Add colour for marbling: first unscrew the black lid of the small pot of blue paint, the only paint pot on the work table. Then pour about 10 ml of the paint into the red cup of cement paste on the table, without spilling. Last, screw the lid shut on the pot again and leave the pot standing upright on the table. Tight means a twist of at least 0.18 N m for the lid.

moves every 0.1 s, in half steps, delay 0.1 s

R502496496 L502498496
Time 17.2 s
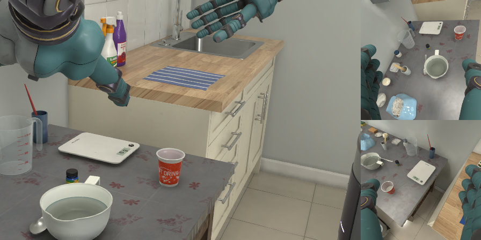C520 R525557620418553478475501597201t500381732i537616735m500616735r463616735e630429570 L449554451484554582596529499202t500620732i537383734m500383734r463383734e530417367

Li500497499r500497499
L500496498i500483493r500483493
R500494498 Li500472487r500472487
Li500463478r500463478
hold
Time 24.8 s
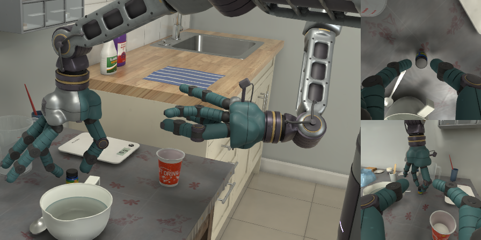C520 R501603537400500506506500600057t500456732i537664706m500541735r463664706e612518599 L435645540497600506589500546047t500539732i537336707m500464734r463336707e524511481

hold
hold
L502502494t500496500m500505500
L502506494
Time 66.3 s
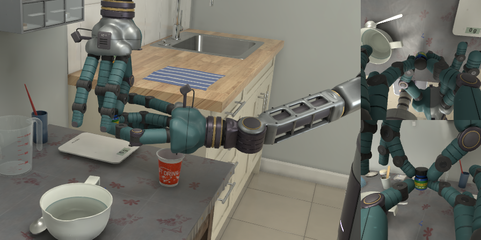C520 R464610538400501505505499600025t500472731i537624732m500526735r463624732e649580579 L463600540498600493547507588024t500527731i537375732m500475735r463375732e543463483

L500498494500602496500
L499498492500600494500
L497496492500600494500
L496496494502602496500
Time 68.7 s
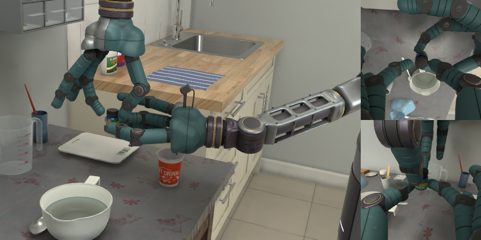C520 R464610539400500505505499600025t500472731i537624732m500526735r463624732e649580579 L462599539498600498599502489042t500537731i537353720m500467735r463352720e535457473

L502496498500398502500i500489491r500489491
L502496500500398502500t500499500i500494495r500494495
L502498500500398502500i500497497r500497497
L502496498500398502500i500498498
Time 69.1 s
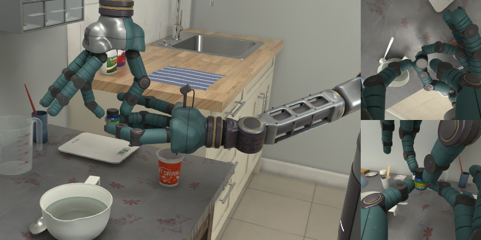C520 R464610539400500505505499600025t500472731i537624732m500526735r463624732e649580579 L462599539499600496583503556042t500537732i537338709m500466735r463338709e539460478

L502496498500400502500i500499499r500499499
L502496498500400502500
L502496498502402500500e515528521
L500496500502422502500
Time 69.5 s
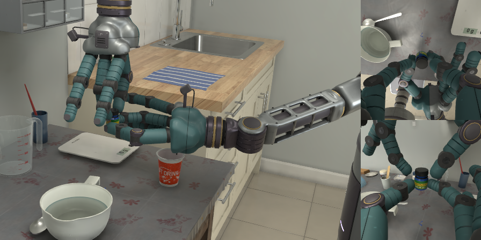C520 R464610539400500505505499600025t500472731i537624732m500526735r463624732e649580579 L462599540502600496507504600042t500536732i537336707m500466735r463336706e544465484

L500496496500446502500
L502494498500472500500
hold
hold
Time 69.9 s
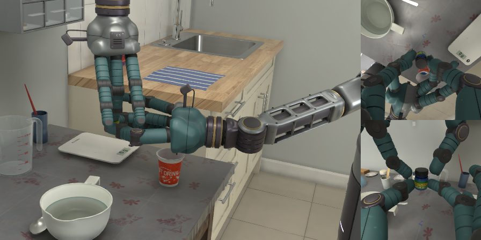C520 R464610539400500505505499600025t500472731i537624732m500526735r463624732e649580579 L462598540503600497471504596042t500536732i537336707m500466735r463336706e545466485

hold
hold
L502504498t500494500m500506500
L502510498
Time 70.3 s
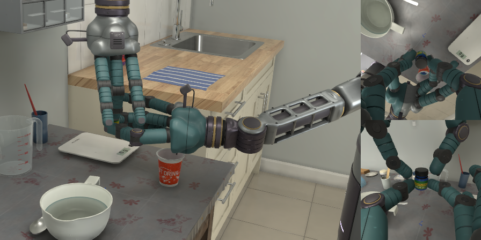C520 R464610539400500505505499600025t500472731i537624732m500526735r463624732e649580579 L462598540503600497472504596042t500536732i537336707m500466735r463336706e545466485

L502508496m500506500
Lt500495500m500506500
Lt500495500m500506500
Lt500499500m500506500
